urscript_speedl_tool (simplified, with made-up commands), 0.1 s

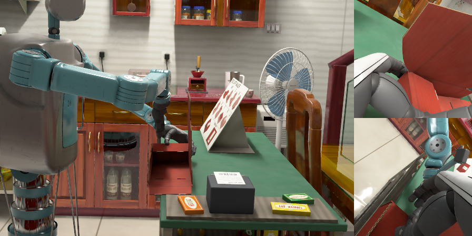R -50 400 1783, 9 98 -17, 0 17 99, 50, tips 15 14 125, 21 79 125, 4 79 125. L 22 445 1778, -5 28 -96, -97 -25 -2, 77, tips 19 -3 125, 21 -93 126, 5 -98 125. Base. Camera 510, 1 19 98, 100 -4 0

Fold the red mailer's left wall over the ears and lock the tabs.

right: speedl(in_tool([0.000, 0.000, 0.000, 0.00, 0.00, 0.00]), a=5)
right: rq_move(123)
right: set_thumb([0.000, 0.000, 0.000])
right: set_index([0.000, 0.000, 0.000])
right: set_middle([0.000, 0.000, 0.000])
left: speedl(in_tool([0.000, 0.000, 0.000, 0.00, 0.00, 0.00]), a=5)
left: rq_move(89)
left: set_thumb([0.000, 0.000, 0.000])
left: set_index([0.000, 0.000, 0.000])
left: set_middle([0.000, 0.000, 0.000])
set_base([0.000, 0.000, 0.00])
